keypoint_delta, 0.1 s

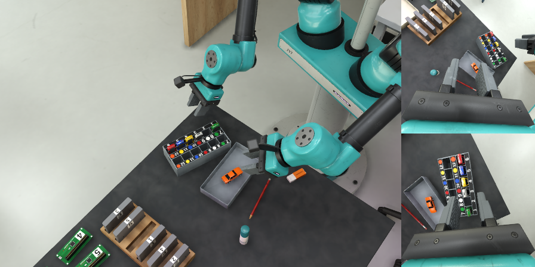R -45 1143 834, -40 88 -24, -49 1 87, 33. L 95 1015 567, -71 68 17, 13 -11 99, 33. Camera 1332, -2 84 54, 100 3 0

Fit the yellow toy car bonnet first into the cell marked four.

done
